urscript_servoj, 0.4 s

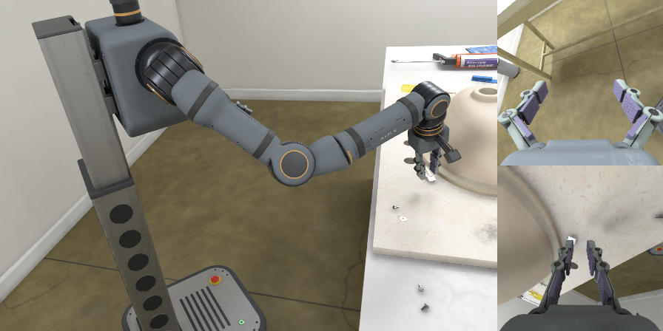R joints 33 35 72 40 -93 -85, 601 -430 78, 28 13 -95, -94 25 -24, 23. L joints -34 47 114 67 -21 118, 440 268 -20, 72 -40 -57, -67 -63 -39, 106. Torso joints 688. Camera -148 -1025 694, 34 77 -53, 88 -47 -11
servoj([0.5777, 0.6064, 1.2594, 0.7041, -1.6248, -1.4902]) # right
rq_move(199) # right
servoj([-0.5924, 0.8210, 1.9821, 1.1703, -0.3633, 2.0663]) # left
rq_move(0) # left
set_torso([0.688])

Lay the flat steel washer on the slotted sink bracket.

servoj([0.1823, 0.7538, 1.7614, 0.5101, -1.4988, -1.6303]) # right
servoj([-0.5918, 0.8196, 1.9819, 1.1677, -0.3641, 2.0680]) # left
